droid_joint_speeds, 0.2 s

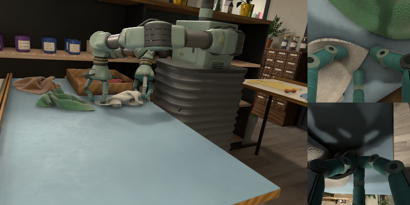R joints 71 25 -89 140 -158 95 135, 338 28 27, 22 45 -87, -68 71 20, 2, tips 0 -11 145, 6 4 143, -7 4 143. L joints 91 9 -101 79 -116 95 21, 532 -3 17, 0 0 -100, 93 -36 0, 40, tips 0 28 147, 25 -14 147, -24 -14 147. Torso joints 285. Base. Camera 805 972 320, -47 -84 -28, -88 46 10

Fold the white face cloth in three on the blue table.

[0.00, 0.00, 0.00, 0.00, 0.00, 0.00, 0.00, 1.00, 0.000, 0.000, 0.000, 0.000, 0.000, 0.000, 0.000, 0.000, 0.000, -0.01, 0.00, 0.00, 0.00, 0.00, -0.01, 0.00, 0.73, 0.000, -0.005, -0.003, -0.011, 0.002, -0.004, 0.005, 0.003, -0.003, 0.000, 0.000, 0.000, 0.00]
